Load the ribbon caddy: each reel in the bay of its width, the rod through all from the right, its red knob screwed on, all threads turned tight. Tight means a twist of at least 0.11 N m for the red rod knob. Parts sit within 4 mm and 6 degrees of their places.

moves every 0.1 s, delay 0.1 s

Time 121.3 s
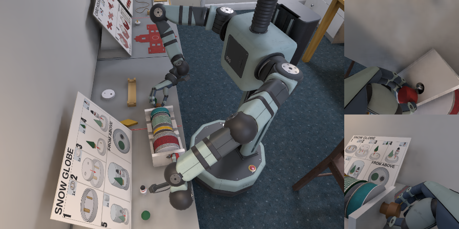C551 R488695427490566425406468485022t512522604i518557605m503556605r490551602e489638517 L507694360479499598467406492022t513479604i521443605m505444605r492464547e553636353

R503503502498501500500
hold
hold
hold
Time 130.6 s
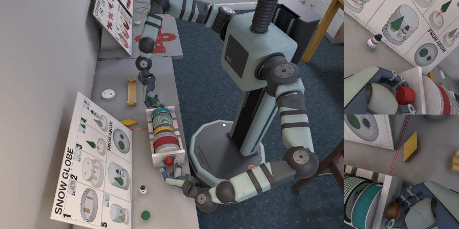C551 R488696423564548440436576492035t512515605i518563605m503562605r490558602e491622515 L502697357481500598572433514035t512484604i520437606m505437606r492464548e594651336

R503496502493499532500t500498500r500508500 L500501501506501463500m500497500r500502506
R503497502493500533500 L501501501506501462500
R503497502493500534500 L501501501506501462500m500501500r500500503
R503498502494500533500e498506499 L501500501506501463500m500501500
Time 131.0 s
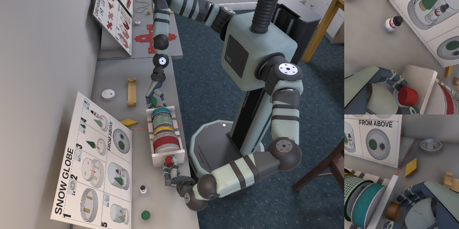C551 R489695423540565435410541485041t512513605i517566605m503566605r490566602e492619518 L502697357481500598532405506041t512487604i520434606m505433605r492466554e581645337

R503498501494500531500 L500499501506501465500
R503499501495500529500 L499498501505500469500
R504499501495500527500 L500498501504500472500
R504499500496500522500 L501499501504501476500
